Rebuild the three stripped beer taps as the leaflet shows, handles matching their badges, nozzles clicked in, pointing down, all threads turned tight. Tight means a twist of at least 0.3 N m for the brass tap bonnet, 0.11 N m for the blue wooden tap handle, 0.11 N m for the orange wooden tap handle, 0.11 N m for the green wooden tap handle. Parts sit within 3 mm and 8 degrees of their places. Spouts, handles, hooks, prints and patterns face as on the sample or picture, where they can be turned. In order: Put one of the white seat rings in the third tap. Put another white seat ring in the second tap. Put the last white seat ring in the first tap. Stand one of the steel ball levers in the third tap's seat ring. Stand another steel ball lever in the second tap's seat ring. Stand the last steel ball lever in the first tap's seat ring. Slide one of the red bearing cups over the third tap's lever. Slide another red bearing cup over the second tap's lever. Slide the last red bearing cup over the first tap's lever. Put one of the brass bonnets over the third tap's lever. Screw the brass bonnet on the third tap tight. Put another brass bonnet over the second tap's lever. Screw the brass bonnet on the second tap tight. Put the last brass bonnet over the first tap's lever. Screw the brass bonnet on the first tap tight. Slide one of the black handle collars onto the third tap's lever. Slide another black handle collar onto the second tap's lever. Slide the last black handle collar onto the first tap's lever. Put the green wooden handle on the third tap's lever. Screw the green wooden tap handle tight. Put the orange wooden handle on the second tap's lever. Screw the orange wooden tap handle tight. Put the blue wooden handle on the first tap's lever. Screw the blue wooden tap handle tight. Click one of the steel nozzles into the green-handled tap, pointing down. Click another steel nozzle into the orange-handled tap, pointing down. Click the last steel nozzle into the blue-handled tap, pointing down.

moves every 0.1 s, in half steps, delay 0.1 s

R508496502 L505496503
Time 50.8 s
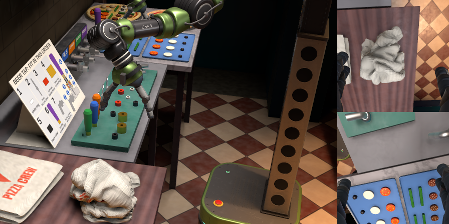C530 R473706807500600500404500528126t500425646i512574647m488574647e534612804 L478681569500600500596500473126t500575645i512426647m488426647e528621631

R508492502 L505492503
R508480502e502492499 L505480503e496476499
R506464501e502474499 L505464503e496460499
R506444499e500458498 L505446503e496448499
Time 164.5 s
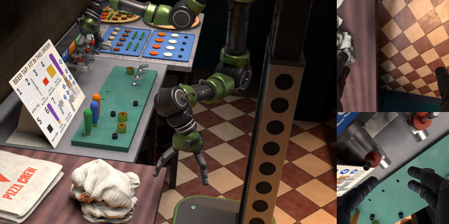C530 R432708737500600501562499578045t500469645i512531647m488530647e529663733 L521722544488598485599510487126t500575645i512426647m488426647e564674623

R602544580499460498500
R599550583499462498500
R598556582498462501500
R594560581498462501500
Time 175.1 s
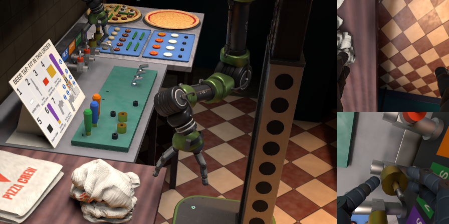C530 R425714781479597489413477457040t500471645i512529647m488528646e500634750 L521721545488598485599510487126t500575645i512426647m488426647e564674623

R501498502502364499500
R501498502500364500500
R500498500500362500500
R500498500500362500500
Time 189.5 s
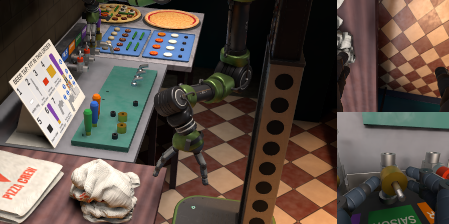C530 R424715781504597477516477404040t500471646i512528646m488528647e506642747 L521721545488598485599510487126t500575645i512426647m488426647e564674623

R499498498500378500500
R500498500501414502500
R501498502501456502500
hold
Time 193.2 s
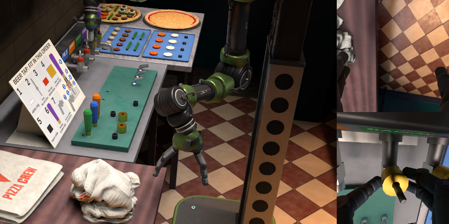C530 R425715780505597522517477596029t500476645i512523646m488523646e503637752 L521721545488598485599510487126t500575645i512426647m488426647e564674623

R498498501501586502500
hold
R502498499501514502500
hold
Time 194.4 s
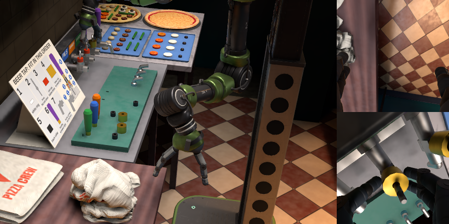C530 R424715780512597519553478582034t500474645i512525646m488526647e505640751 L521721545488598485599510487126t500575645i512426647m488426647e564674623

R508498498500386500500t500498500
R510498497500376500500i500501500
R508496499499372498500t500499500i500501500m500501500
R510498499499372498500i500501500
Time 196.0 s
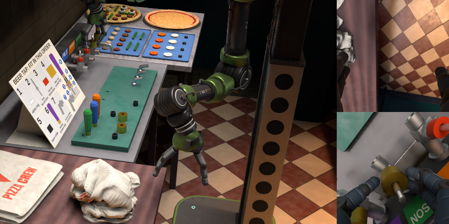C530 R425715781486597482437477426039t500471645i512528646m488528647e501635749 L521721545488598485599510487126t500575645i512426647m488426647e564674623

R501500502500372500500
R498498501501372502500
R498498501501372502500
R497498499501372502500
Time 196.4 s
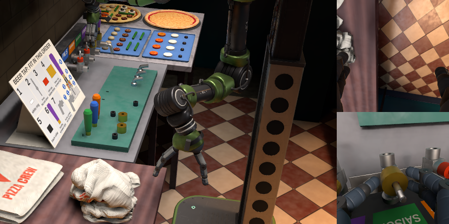C530 R424715781502597477506477403039t500471645i512528646m488528647e505641748 L521721545488598485599510487126t500575645i512426647m488426647e564674623

R499498498501372502500
R499498498501378502500
R500498500503414501500
hold
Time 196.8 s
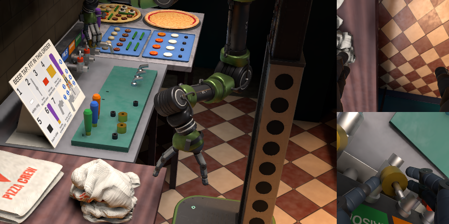C530 R424715781516597484568477430039t500471645i512528646m488528647e508644748 L521721545488598485599510487126t500575645i512426647m488426647e564674623

R502498499500486500500
R504498499
hold
hold
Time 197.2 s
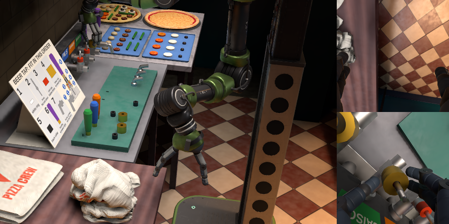C530 R424715781517597485572477435039t500471645i512528646m488528647e508644748 L521721545488598485599510487126t500575645i512426647m488426647e564674623

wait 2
Rt500504500i500495500m500495500
R502500499500502500500
Rm500495500
R502498499500504500500t500504500i500495500m500495500
Rt500499501i500499500m500499500
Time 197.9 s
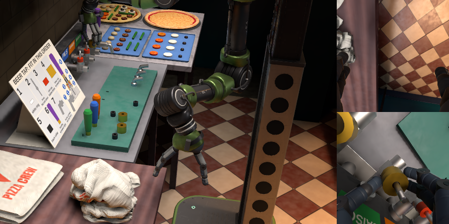C530 R424715781517597485572477434033t500474645i512524647m488524647e508644748 L521721545488598485599510487126t500575645i512426647m488426647e564674623

R502498499500510500500t500511497i500491497m500491497
R504498501500544500500t500522491i500483494m500482494
R507498502500586500500t500531485i500476490m500475490
R507498502500616500500t500529486
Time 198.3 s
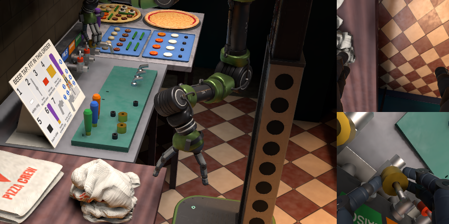C530 R424715781514597482561477424028t500477644i512522646m488522646e507643747 L521721545488598485599510487126t500575645i512426647m488426647e564674623

R509496501502628499500i500476491
R508496499502630499500m500476490
R508496498502630499500
R508496498500630500500
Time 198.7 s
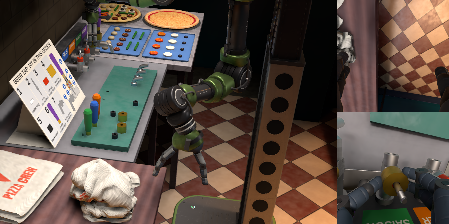C530 R425715781498597477493477403027t500478644i512522646m488522646e504640748 L521721545488598485599510487126t500575645i512426647m488426647e564674623

R507496496500628500500
R507496496500616500500
R505496496499602498500
R505496496499592498500
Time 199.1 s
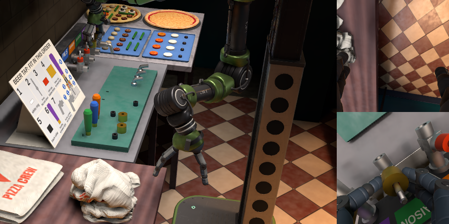C530 R425715781484597485430477432027t500478644i512522646m488522646e501635749 L521721545488598485599510487126t500575645i512426647m488426647e564674623

R505496496500584500500
R503496497500560500500
hold
hold
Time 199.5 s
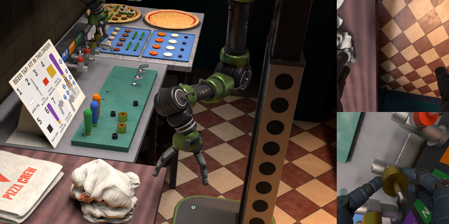C530 R425715781479598493407478470027t500478644i512522646m488522646e498631751 L521721545488598485599510487126t500575645i512426647m488426647e564674623

hold
hold
R503496497501538502500
R503496495501576502500
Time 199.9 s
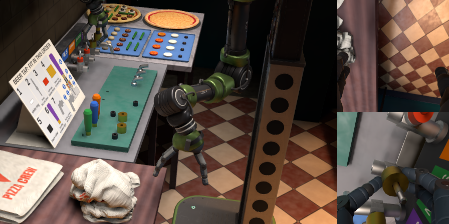C530 R425715781479598493407478472027t500478644i512522646m488522646e498631751 L521721545488598485599510487126t500575645i512426647m488426647e564674623

R503496495500596500500
R503496495500588500500
R503496497500560500500
hold
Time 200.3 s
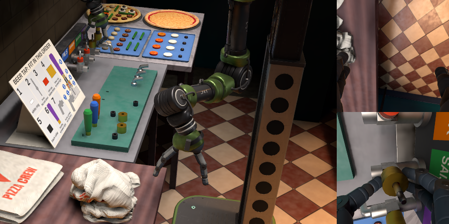C530 R425715780478597505405478520027t500477644i512522646m488522646e497629752 L521721545488598485599510487126t500575645i512426647m488426647e564674623

hold
hold
hold
R501496497500538500500
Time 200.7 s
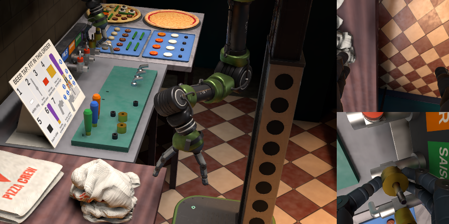C530 R425715780479598507407478528027t500478644i512522646m488522646e497629752 L521721545488598485599510487126t500575645i512426647m488426647e564674623

R501496496500576500500
R501496496501596502500
R501496496501588502500
R501496497498560501500
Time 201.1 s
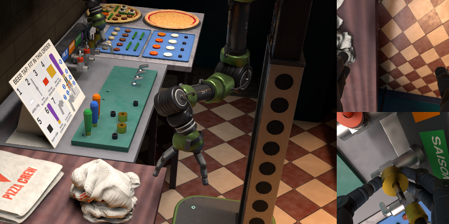C530 R425715780483597515425477562027t500477644i512522646m488522646e499630752 L521721545488598485599510487126t500575645i512426647m488426647e564674623

hold
hold
R502496499501502502500
hold
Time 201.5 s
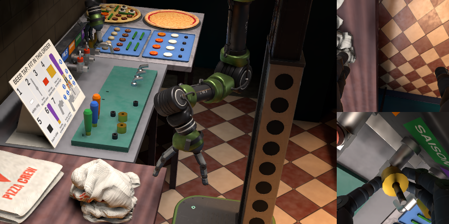C530 R425715780486598517438478576027t500477644i512521646m488522646e499630753 L521721545488598485599510487126t500575645i512426647m488426647e564674623

hold
hold
R501496497500538500500
R499496498500574500500
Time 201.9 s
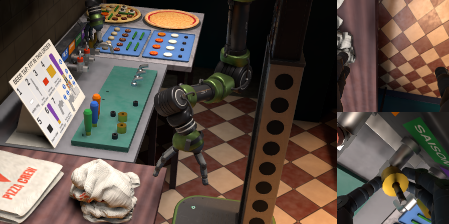C530 R425715780486598517439478576027t500477644i512521646m488522646e499631753 L521721545488598485599510487126t500575645i512426647m488426647e564674623

R499496496500596500500
R499496498500588500500
R499496498501560502500
hold
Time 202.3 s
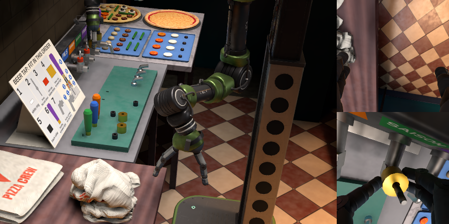C530 R425715780497598522484478596027t500477644i512522646m488522646e501634753 L521721545488598485599510487126t500575645i512426647m488426647e564674623

hold
hold
hold
R500496500500538500500
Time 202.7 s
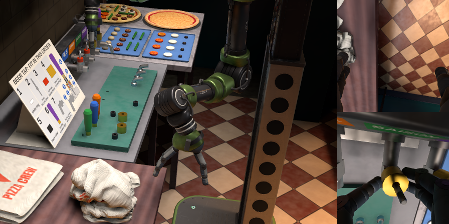C530 R425715780498597522491478597027t500477644i512521646m488522646e502635752 L521721545488598485599510487126t500575645i512426647m488426647e564674623

R500496500500576500500
R498496501500596500500
R498496501500588500500
R500496500500560500500
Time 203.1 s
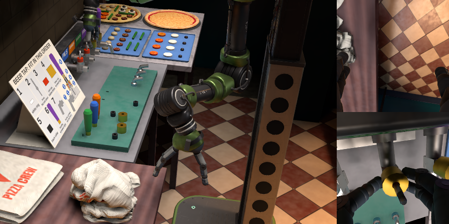C530 R424715780507597521529478593027t500478644i512521646m488522646e504638752 L521721545488598485599510487126t500575645i512426647m488426647e564674623

hold
hold
hold
hold
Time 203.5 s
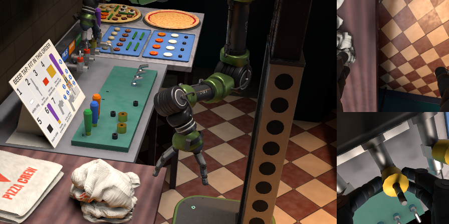C530 R424715780511598519546478586027t500478644i512521646m488522646e505639752 L521721545488598485599510487126t500575645i512426647m488426647e564674623

R504496499503526501500
R502496499503546501500
R502496499502544499500
Rt500527488m500474489
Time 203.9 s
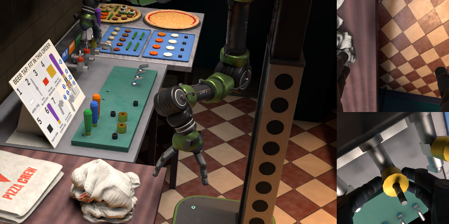C530 R424715780513598518558478579027t500478644i512521646m488523646e506640751 L521721545488598485599510487126t500575645i512426647m488426647e564674623

hold
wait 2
Rt500514495i500488496m500486496
Rt500499500i500499500m500499500
Rt500499500i500501500m500501500
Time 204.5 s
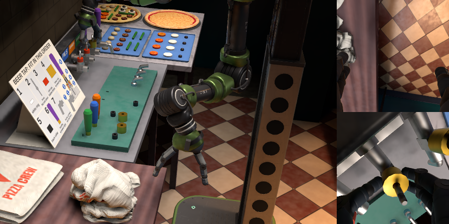C530 R424715780514598517562478575029t500477644i512521646m488524647e506640751 L521721545488598485599510487126t500575645i512426647m488426647e564674623

Rt500498500i500503500m500503500
Rt500498500i500504500m500503500
Rt500495501i500507500m500506500
R504498499500502500500t500493501i500507500
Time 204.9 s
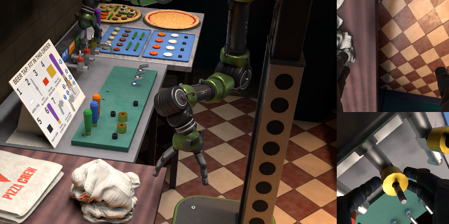C530 R424715780515597517563477574036t500473644i512526647m488527647e506640751 L521721545488598485599510487126t500575645i512426647m488426647e564674623

Rt500495501
Rt500498501i500502500
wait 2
R502496499
R502490499
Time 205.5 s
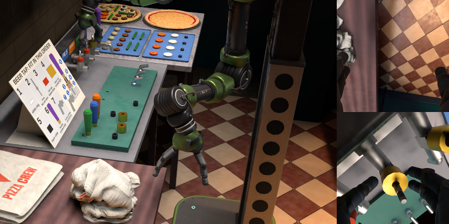C530 R424715780515597517564477574045t500469646i512531647m488531647e506641751 L521721545488598485599510487126t500575645i512426647m488426647e564674623

R502478499
R502458499
R502436499
R503426497
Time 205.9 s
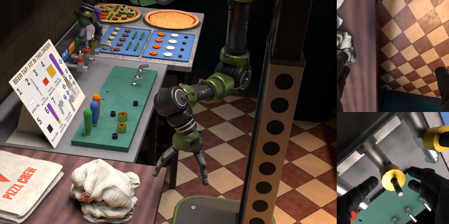C530 R424709780515597517564478574045t500469646i512531647m488531647e507642750 L521721545488598485599510487126t500575645i512426647m488426647e564674623

R506430494
R512446479500500500500
R519460456499498503500
R530478425497496503500
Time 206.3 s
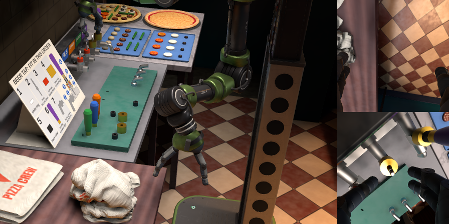C530 R425699777514598517563478574045t500469646i512531647m488531647e509645748 L521721545488598485599510487126t500575645i512426647m488426647e564674623

R541492400494494502500
R548502383494494502500
R550508376494494502500
R551514374493494504500
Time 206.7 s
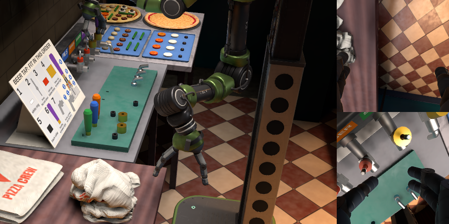C530 R432699758512598515561481577045t500469646i512531647m488531647e518655739 L521721545488598485599510487126t500575645i512426647m488426647e564674623

R550520376493494504500
R551524378493494504500
R549526379494492502500
R549528379494492502500
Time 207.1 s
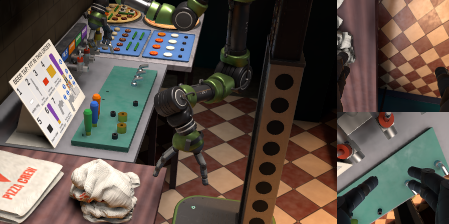C530 R441702737509599512559486580045t500469646i512531647m488531647e530664730 L521721545488598485599510487126t500575645i512426647m488426647e564674623

R549528379493494504500
R549530379493494504500
R549532379493494504500
R549534381493494504500
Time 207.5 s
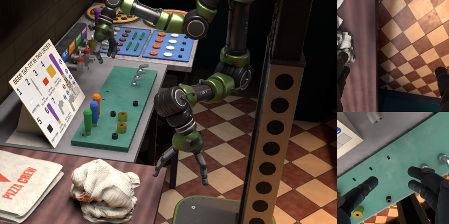C530 R449708716506599509555489583045t500469646i512531647m488531647e540668724 L521721544488598485599510487126t500575645i512426647m488426647e564674623

R549536381493494504500
R548540383493494504500
R548542383494494502500
R548544383494494502500
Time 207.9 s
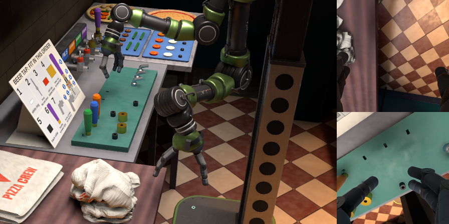C530 R457715695504600506553493585045t500469646i512531647m488531647e548671720 L521721544488598485599510487126t500575645i512426647m488426647e564674623

R546546384493492504500
R546550388493494504500
R545554393493494504500
R540556405495496504500
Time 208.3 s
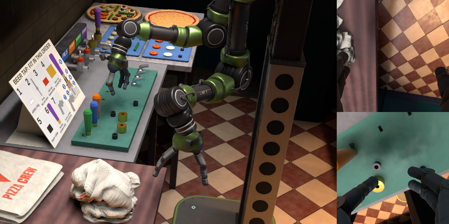C530 R464723675502600503549497587045t500469646i512531647m488531647e554672717 L521722544488598485599510487126t500575645i512426647m488426647e564674623

R533554422495496504500
R522546446
R515538470496498501500
R508524487
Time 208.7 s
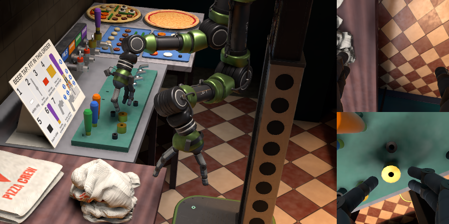C530 R469732664500600501548499588045t500469646i512531647m488531647e555672715 L521722544488598485599510487126t500575645i512426647m488426647e564674623

R503512497
hold
hold
hold
hold
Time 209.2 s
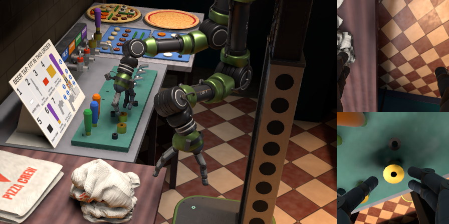C530 R469734663500600500548500588045t500469646i512531647m488531647e555672715 L521722544488598485599510487126t500575645i512426647m488426647e564674623

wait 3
R501510504
R501522504
R501532504
R503534501
R502528499
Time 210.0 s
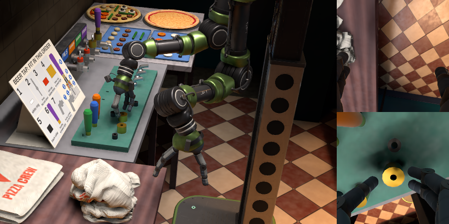C530 R469738663500600500548500588045t500469646i512531647m488531647e555672715 L521722544488598485599510487126t500575645i512426647m488426647e564674623

R503520501
R503510501
R503504501
hold
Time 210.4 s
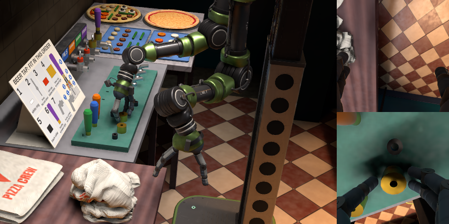C530 R469741663500600500548500588045t500469646i512531647m488531647e555672715 L521722544488598485599510487126t500575645i512426647m488426647e564674623

hold
hold
Rt500506500i500495500m500494500
hold
Ri500495500m500494500
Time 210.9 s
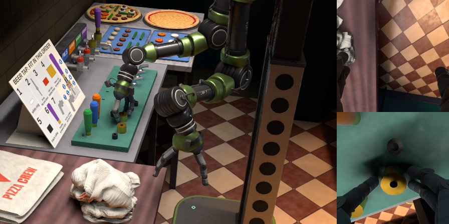C530 R469741663500600500548500588038t500473646i512528647m488527647e555672715 L521722544488598485599510487126t500575645i512426647m488426647e564674623

Rt500506500i500495500m500494500
Rt500506500i500495500m500494500
Rt500501500i500495500m500494500
Rt500502499i500499500m500498499
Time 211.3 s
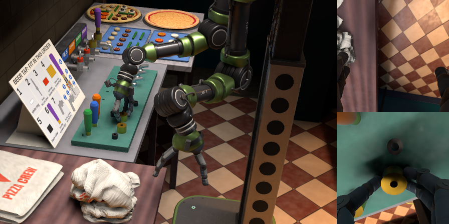C530 R469741663500600500548500588031t500476646i512524647m488524648e555672715 L521722544488598485599510487126t500575645i512426647m488426647e564674623

Rt500507498i500496499m500494498
Rt500513496i500493498m500491497
Rt500516495i500490497m500489496
R501492502m500488496
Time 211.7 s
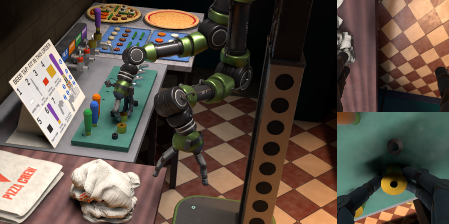C530 R469741663500600500548500588029t500477645i512523647m488523647e555672715 L521722544488598485599510487126t500575645i512426647m488426647e564674623

R501480504
R495460516500498500500i500490497
R485440537500494500500
R470426562500490500500
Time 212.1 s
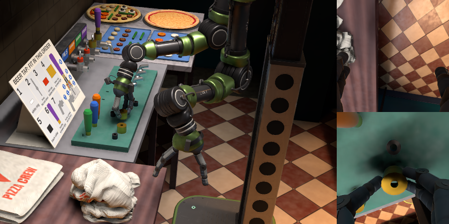C530 R468736666500600500547500589028t500478645i512523647m488523647e555672715 L521722544488598485599510487126t500575645i512426647m488426647e564674623

R458424585500488500500
R451428600502488499500
R447434608502486499500
R446440612502486499500
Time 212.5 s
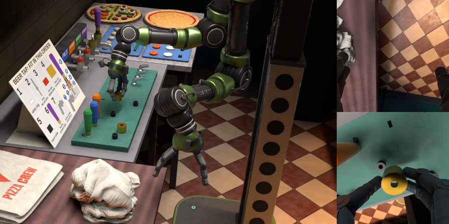C530 R460724681500600500540500592028t500478645i512523647m488523647e550671718 L521722544488598485599510487126t500575645i512426647m488426647e564674623

R444442613502484499500
R445446615502484499500
R443448615502484499500
R444452617502484499500
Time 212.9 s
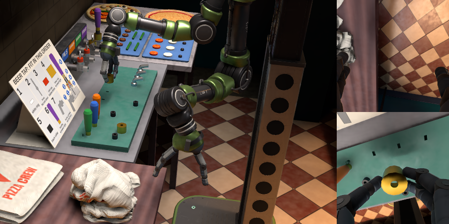C530 R450714701500600501531499595028t500478645i512523647m488523647e541669722 L521722544488598485599510487126t500575645i512426647m488426647e564674623

R444454617502486499500
R444454617502484499500
R441456616502484499500
R442456618502484499500
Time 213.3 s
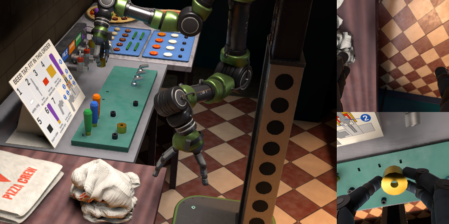C530 R439707721501600502522498598028t500478645i512523647m488523647e528663728 L521721544488598485599510487126t500575645i512426647m488426647e564674623

R442458618503484501500
R444460617503486501500
R445464615503486501500
R449468607502486499500
